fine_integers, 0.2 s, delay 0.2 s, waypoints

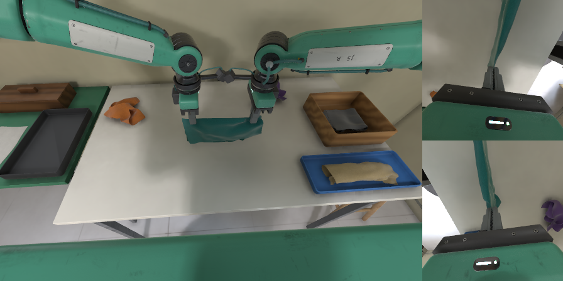R 518 -159 165, 0 1 -100, 100 1 0, 3. L 523 35 165, 0 -1 -100, -100 -1 0, 2. Head -3 53. Camera 130 -4 572, 60 -3 -80, -5 -100 0
51793,-15889,16486,-22041,-22294,-64,258,52273,3469,16462,22263,-22086,115,228,-496,9227

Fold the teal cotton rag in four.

52522,-15850,15165,-21975,-22353,-33,277,52993,3506,15152,22331,-22029,119,306,-488,9227
